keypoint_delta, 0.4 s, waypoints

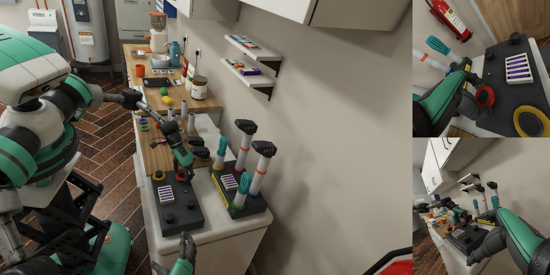R -30 679 341, -34 45 83, 72 -45 53, 96, tips 15 -12 123, 21 106 124, 4 106 125, -13 107 122, -28 104 102. L -21 763 726, 1 100 0, -76 0 65, 49, tips 15 -14 125, 24 -78 125, 6 -79 125, -10 -43 56, -22 -41 51. Base. Camera 857, 7 60 80, 99 -12 0

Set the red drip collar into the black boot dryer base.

R500499501499500499499501500t500500500 L501510501509500488487500508t501487498i499507499m500506498r499501501l500500500 B500500500
